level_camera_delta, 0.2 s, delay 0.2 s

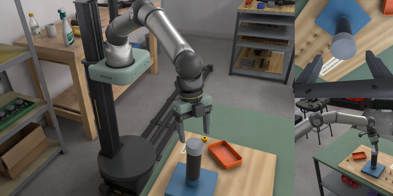R 119 540 611, 9 98 -20, 91 0 41, 78. Base. Camera 801, -3 54 84, 100 5 0

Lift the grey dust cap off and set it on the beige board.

R502538496500500500500
